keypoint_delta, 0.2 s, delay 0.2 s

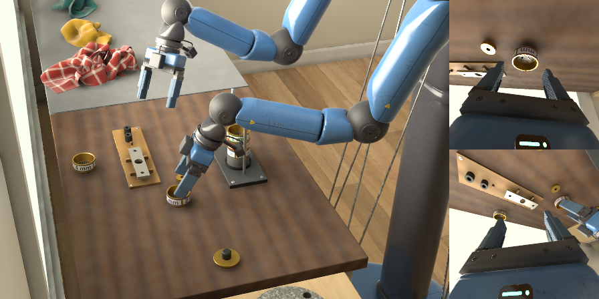R -171 853 1529, -24 89 -39, 85 0 -52, 80. L -100 967 1329, -47 88 -1, 3 0 -100, 80. Base. Camera 1028, 0 55 83, 100 0 0

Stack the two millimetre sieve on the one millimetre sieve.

R500500500 L493534501499499539500499459 B500500500
